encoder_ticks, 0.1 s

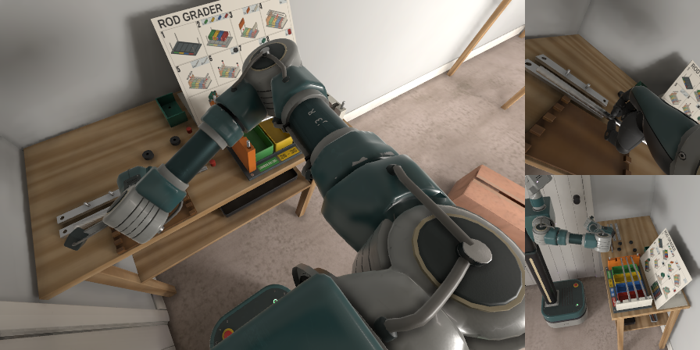R joints 83 16 -110 117 -155 89 -69, 480 76 47, 22 1 -97, 97 1 22, 1, tips 17 34 106, 19 56 108, 7 45 63, -10 42 56, -22 42 51. Torso joints 637. Base. Head -32 59. Camera 112 -37 563, 44 -28 -85, -53 -85 0
2992,2232,794,3376,287,3066,1268,1,17,34,106,19,56,108,7,45,63,-10,42,56,-22,42,51,637,0,0,2048,1684,2714

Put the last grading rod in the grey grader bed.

3042,2302,815,3451,325,3070,1245,0,18,38,104,20,51,105,7,44,63,-10,43,56,-21,42,51,637,0,0,2048,1684,2714
